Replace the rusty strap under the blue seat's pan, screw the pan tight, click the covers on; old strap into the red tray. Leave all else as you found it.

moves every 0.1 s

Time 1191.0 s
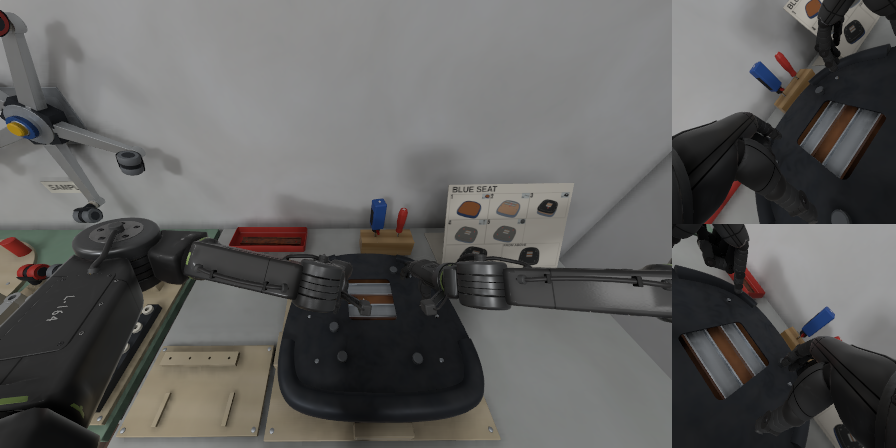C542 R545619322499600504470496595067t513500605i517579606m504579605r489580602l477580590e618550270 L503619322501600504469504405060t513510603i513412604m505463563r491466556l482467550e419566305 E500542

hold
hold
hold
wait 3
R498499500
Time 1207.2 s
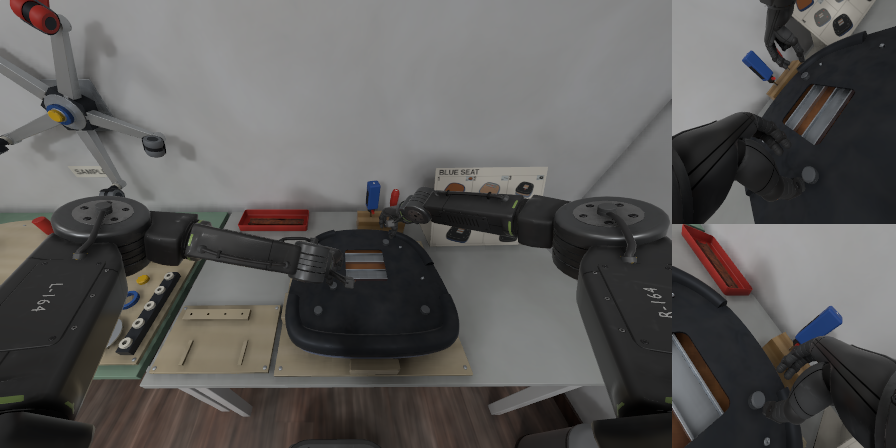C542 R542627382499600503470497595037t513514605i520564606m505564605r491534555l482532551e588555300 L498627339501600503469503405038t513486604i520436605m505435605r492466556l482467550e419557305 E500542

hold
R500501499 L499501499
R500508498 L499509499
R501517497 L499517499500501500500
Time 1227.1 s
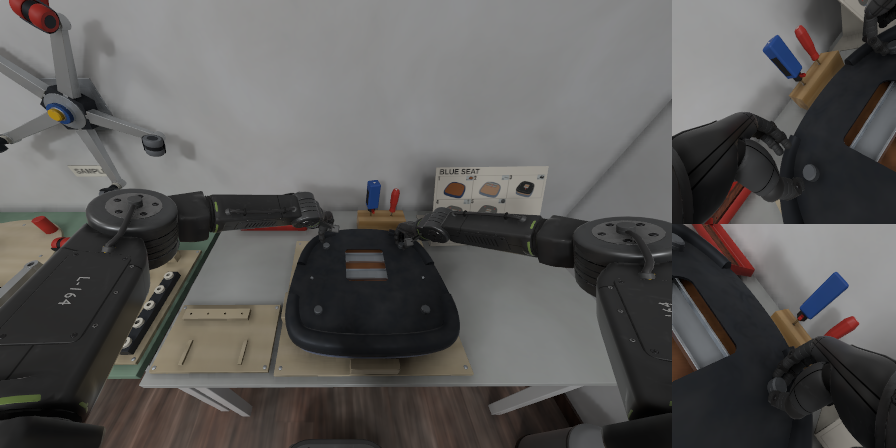C542 R555638376499600503470497595014t513527603i521553605m506553605r492536547l482535543e595559295 L492626376501600504468504405037t513486604i520436605m505436605r491466556l482468550e428556308 E500542

R498503498
R499506498
R499509498
R499511498
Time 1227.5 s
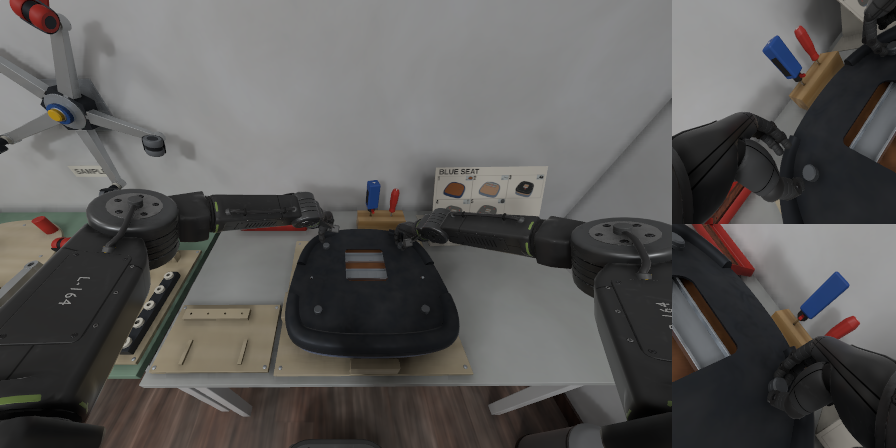C542 R554639377499600504470496595014t514527604i519553605m505553604r492536547l482535543e595560296 L492626376501600504468504405037t513486604i520436605m505436605r491466556l482468550e428556308 E500542

R500511498
Rm499488495
R500506498t502527488i499486495
R500502498
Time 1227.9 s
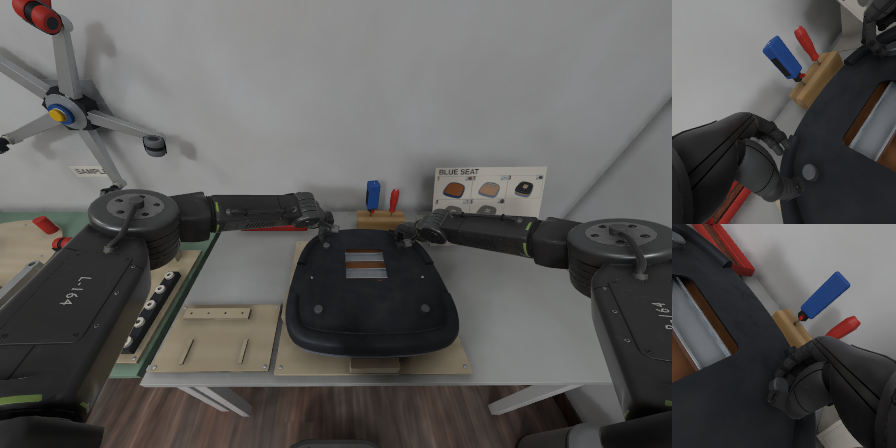C542 R554639377499600504470496595013t514527603i519553605m504553604r492536547l482535543e595560296 L492626377501600504468504405037t513486604i520436605m505436605r491466556l482468550e428556309 E500542

R500498498
R500494498
R500494498
hold
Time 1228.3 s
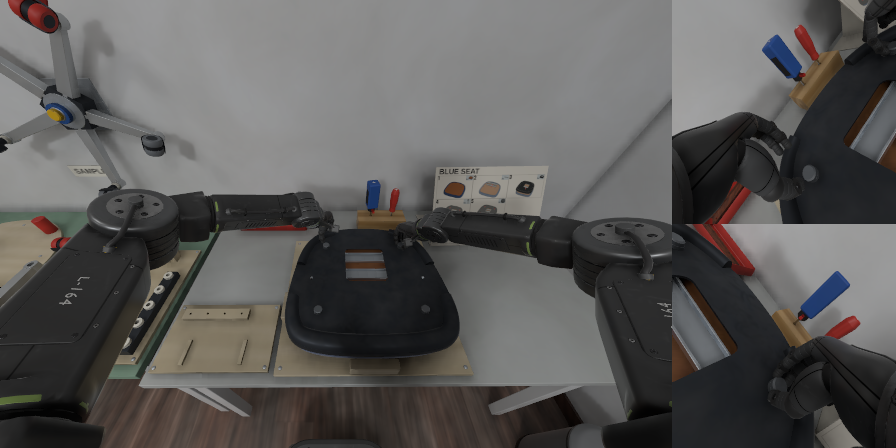C542 R554638376499600503470497595013t514527603i521553605m504553604r492536547l482535543e595559295 L491626376501600503468504405037t513486604i520436605m505436605r491466556l482468550e428556308 E500542

hold
Rt501520492i497489496m500490496 Lt500503500i500496500m500497500
Rt500507498i499496499m500496499 Lt500509500i500491500m500491500
Rt500499500i500501500m500501500 Lt500514500i500486500m500486500
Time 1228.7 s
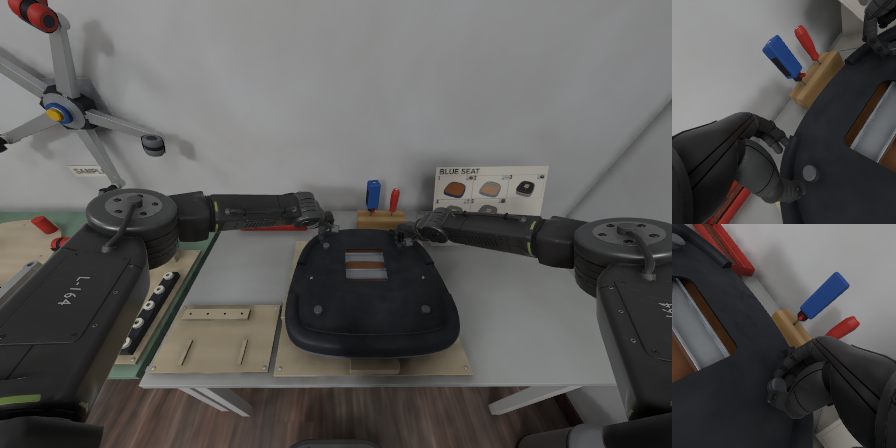C542 R554638376499600503470497595015t514526604i520554605m504553605r492536547l482535543e595559295 L492626376501600503468504405047t512490604i520431605m505430605r491466556l482468550e428556307 E500542

Rt500499500 Lt500514500i500486500m500487500
Rt500499500i500502500m500502500 Li500491500
Rt500498500i500502500m500502500
Rt500494500i500506500m500506500r500499501l500499501
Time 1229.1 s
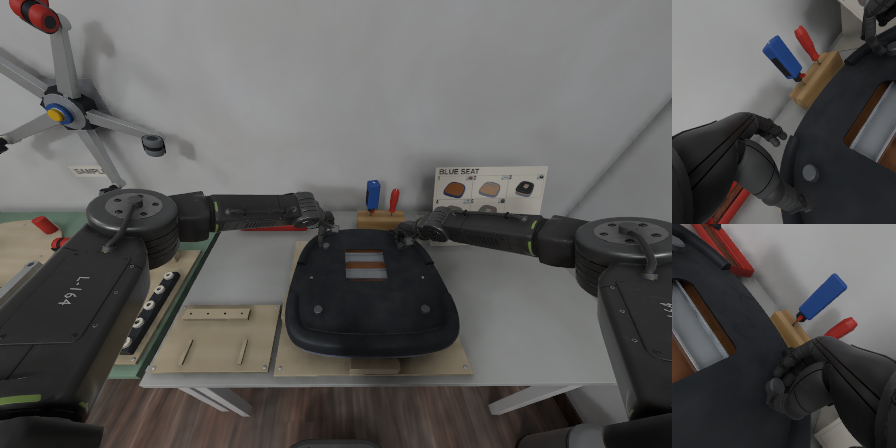C542 R554637376499600503470497595019t514524604i521556606m504556605r492536547l482535543e595559295 L491626376501600504468504405070t512502604i520419605m505420605r491466556l482468550e428556308 E500542

Rt499489500i500510500m501511500l500500502
Rt499484500i499515499m501516500r500498505l500499503
R499499498t499482500i499517499m501518500r500499503l501498505
Rt499483500i499516500m501516500r500499503
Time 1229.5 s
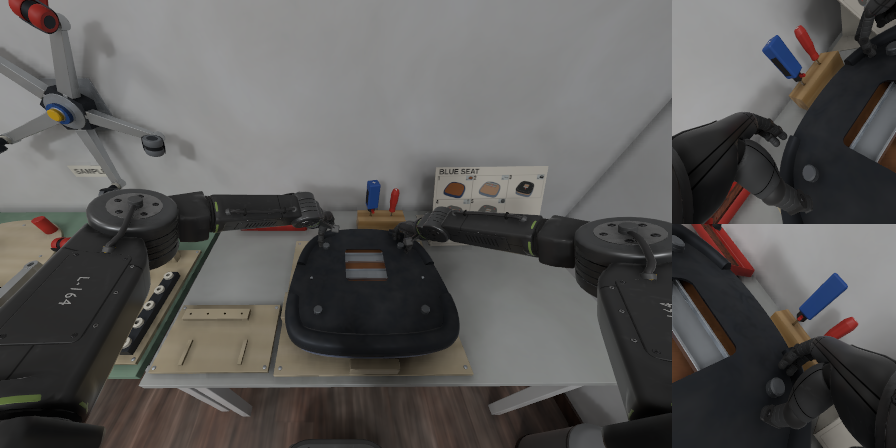C542 R554638376499600503470497595055t513507604i520574605m505574605r492534551l482533547e595559295 L492626376501600504468504405070t512502604i520419605m505420605r491466556l482468550e428556308 E500542

Rm500510500r500499504l500500502
Rt500494500m500504500l500500502
Rr500500504
Rr500500502
hold
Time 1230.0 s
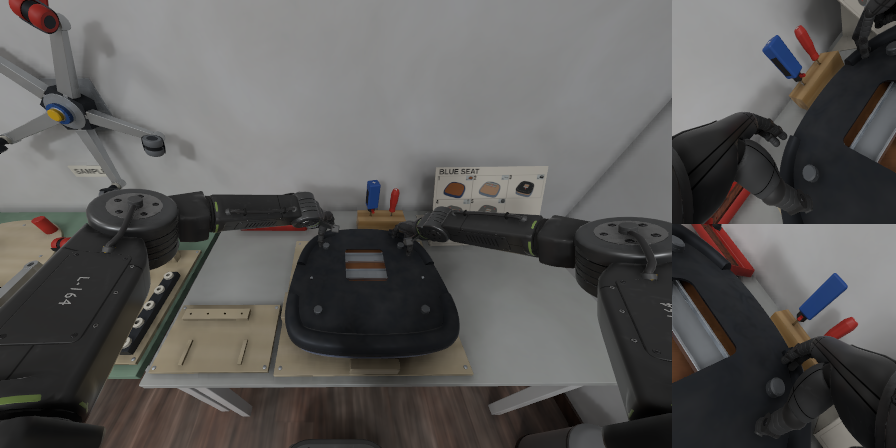C542 R554638376499600503470497595070t513498604i520581606m505581605r492533555l482533550e595559295 L492626376501600504468504405070t512502604i520419605m505420605r491466556l482468550e428556308 E500542

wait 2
R499497498 L499497499
R499490498 L499487498
R499481498 L498475498
R499472498e504485499 L493465494500499500500
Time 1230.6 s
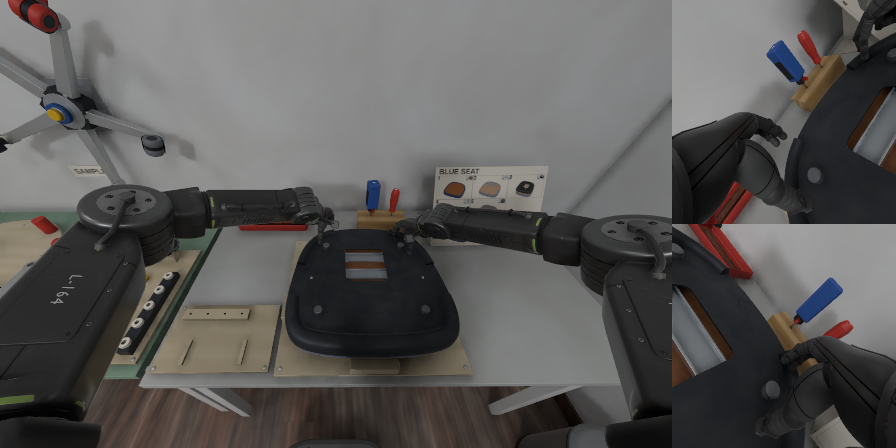C542 R554635376499600503470496595070t513498604i520581606m505581605r492533555l482533550e596558294 L491622376501600504468504405070t512502604i520419605m505420605r491466556l482468550e427554307 E500542

R500467495500501500500e506481495 L486463488500498500500
R503466485500503500500e513480490 L472469477499496500500
R507467474499505500500e521481482 L459478467499494500500
R510470463499507500500e527483475 L450484460499493500500
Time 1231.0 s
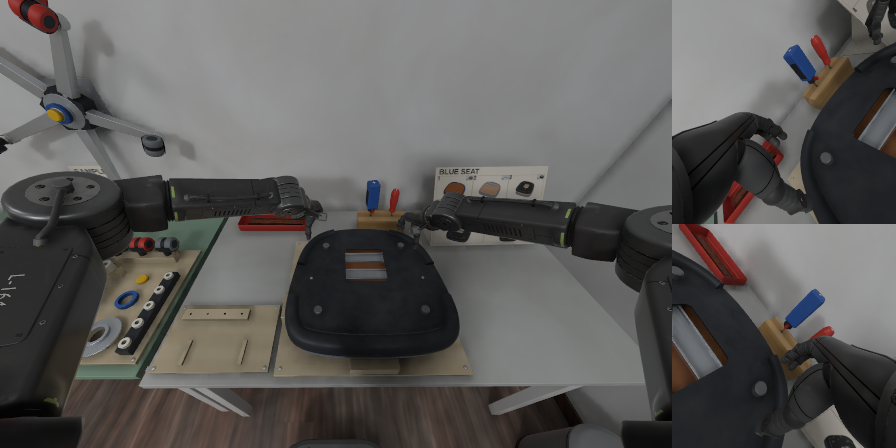C542 R556623371499600503473497596070t513498604i520581606m505581605r492533555l482533550e601551290 L481611368501600504473504404070t512502604i520419605m505420605r491466556l482468550e417547303 E500542

R512472457499508500500e529487471 L447487458499493500500
R512474454499508500500e528489469 L447487457498493500500
R513475454498508500500 L447487458498492500500
R513476454498508500500 L447488458498492501500
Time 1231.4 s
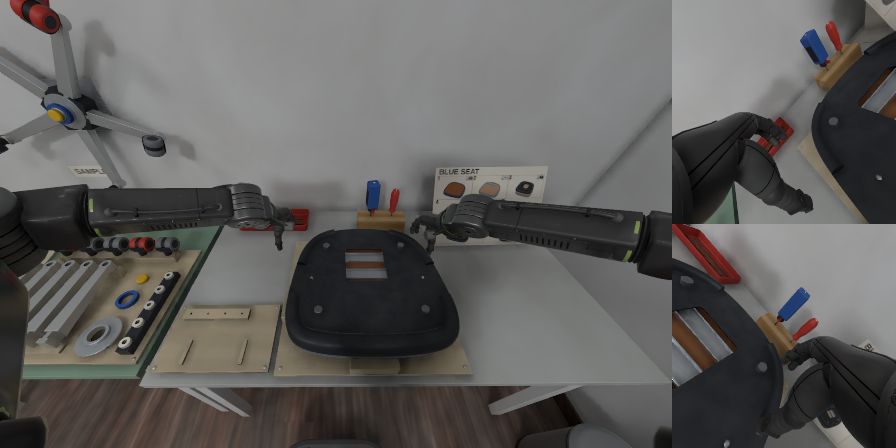C542 R560615358499600503482497598070t513498604i520581606m505581605r492533555l482533550e611547279 L466607357501600503481504402070t512502604i520419605m505420605r491466556l482468550e398544293 E500542

R513475454498508500500 L447489458498492501500e457496456
R513475453498508500500 L447489458498492501500e460498453
R513475453498509500500 L447488458498492500500
R513476454498509500500 L447488458498493500500
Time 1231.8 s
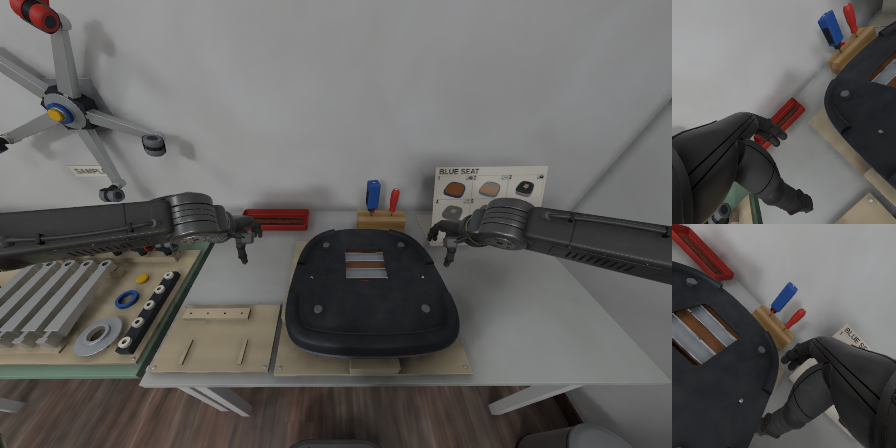C542 R565605340499600502493498600070t513498604i520581606m505581605r492533555l482533550e620546266 L445602341501600502491502400070t512502604i520419605m505420605r491466556l482468550e383543276 E500542

R513477456498508500500 L448488459498493500500
R511480463498507500500 L454490464498494501500
R509484471498505500500 L463492470498494501500
R505491482 L478495481
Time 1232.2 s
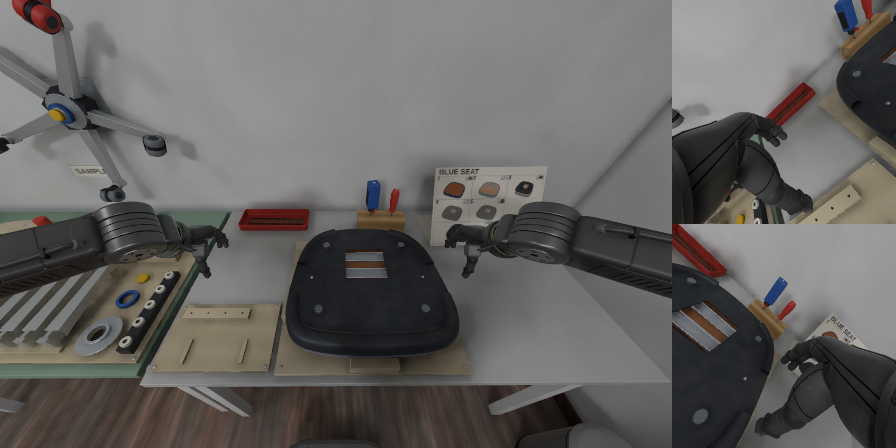C542 R568598329499600501501499600070t513498604i520581606m505581605r492533555l482533550e625548255 L430599330501600501498501400070t512502604i520419605m505420605r491466556l482468550e373548258 E500542

R503496491 L489498491
hold
hold
hold
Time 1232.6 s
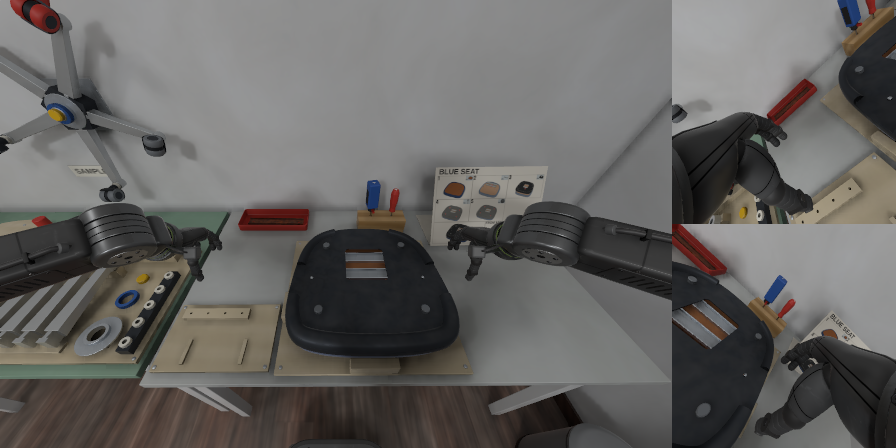C542 R569598327499600500501500600070t513498604i520581606m505581605r492533555l482533550e625548253 L429599329500600500499500400070t512502604i520419605m505420605r491466556l482468550e372549254 E500542

hold
hold
hold
R501500500
hold
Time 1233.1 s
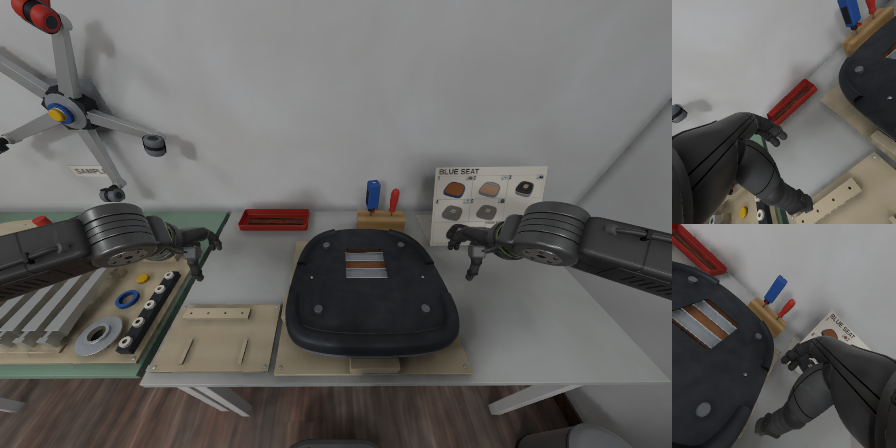C542 R569598328499600500501500600070t513498604i520581606m505581605r492533555l482533550e625548253 L429599329500600500499500400070t512502604i520419605m505420605r491466556l482468550e372549254 E500542

hold
hold
hold
hold
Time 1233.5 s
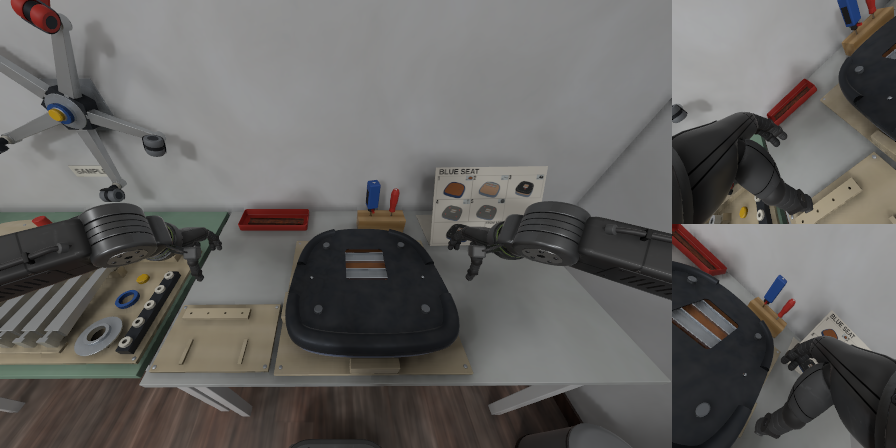C542 R569598328499600500501500600070t513498604i520581606m505581605r492533555l482533550e625548253 L429599329500600500499500400070t512502604i520419605m505420605r491466556l482468550e372549254 E500542

hold
hold
hold
hold
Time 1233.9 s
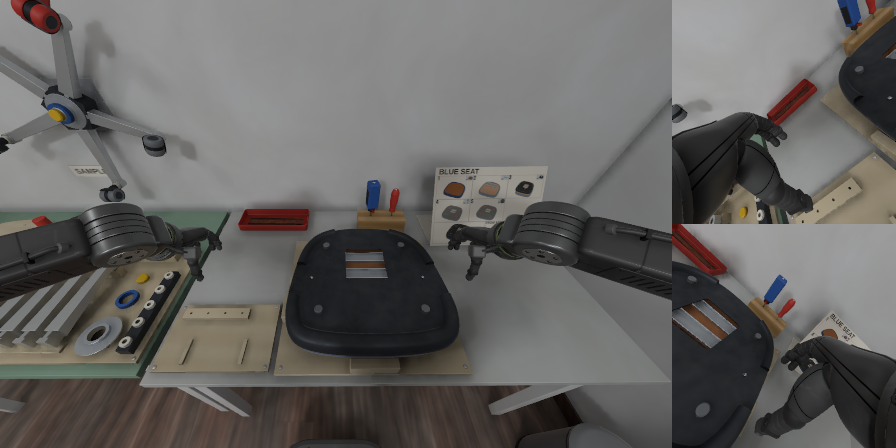C542 R569598328499600500501500600070t513498604i520581606m505581605r492533555l482533550e625548253 L429599329500600500499500400070t512502604i520419605m505420605r491466556l482468550e372549254 E500542

done
